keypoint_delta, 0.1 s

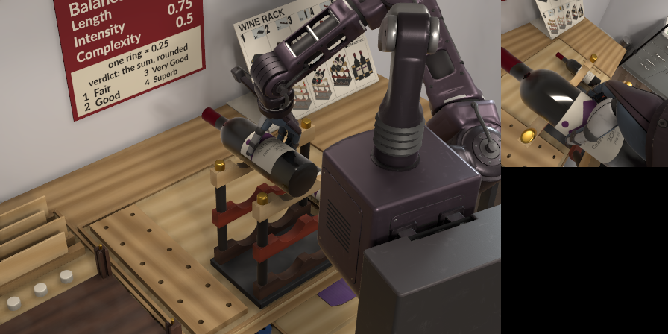R 23 894 1229, -39 91 -11, 68 37 64, 67, tips 13 0 105, 17 80 105, 3 80 106, -11 79 103, -24 76 91. Base. Camera 1209, 0 61 79, 100 1 0

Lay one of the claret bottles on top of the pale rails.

R500501499508505511487494493t501538495i499477500m500489499r501493500l500498501 B500500500
